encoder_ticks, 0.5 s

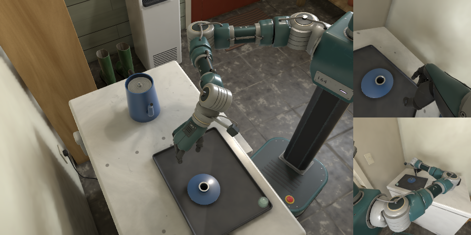R joints 82 49 -77 104 54 -82 63, 603 -165 123, -1 0 -100, 99 -15 -1, 35, tips 15 12 125, 15 82 126, 7 44 74, -10 40 66, -21 39 59. Torso joints 653. Base. Camera 934 175 966, -39 -45 -80, -73 68 -4
2985,2603,1173,3235,2663,1119,2766,35,15,12,125,15,82,126,7,44,74,-10,40,66,-21,39,59,653,0,0,2048

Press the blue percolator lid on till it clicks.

3003,2480,1023,3173,2615,1214,2864,35,15,12,125,15,82,126,7,44,74,-10,40,66,-21,39,59,656,0,0,2048
